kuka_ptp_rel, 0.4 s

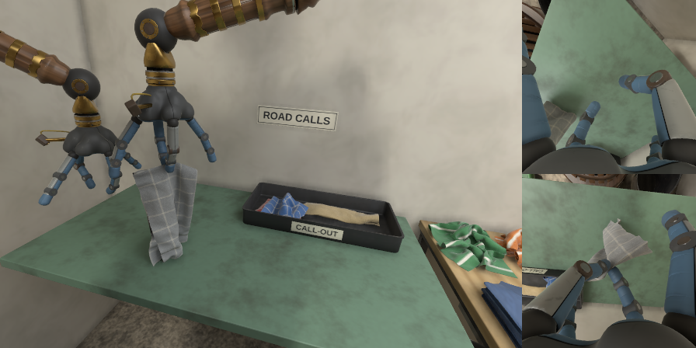R joints 3 96 -107 109 90 -72 53, 475 164 268, 0 -1 -100, 63 78 -1, 0, tips 0 -9 180, 115 0 177, 1 10 180, -116 0 177. L joints 73 92 -122 117 75 -61 -48, 517 429 146, 0 0 -100, 11 99 0, 55, tips 0 37 179, 146 0 157, 0 -37 179, -146 0 157. Torso joints 474. Base. Camera -42 -196 485, 90 22 -36, 26 -96 6

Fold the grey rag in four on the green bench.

R: PTP_REL {A1 3.06, A2 -2.11, A3 -2.40, A4 1.13, A5 -3.19, A6 1.64, A7 -5.53}
L: PTP_REL {A1 0.02, A2 -0.11, A3 -0.09, A4 -0.10, A5 -0.09, A6 0.07, A7 -0.06}
L: GRIP(54.7)
SET_torso({t1 1.1})
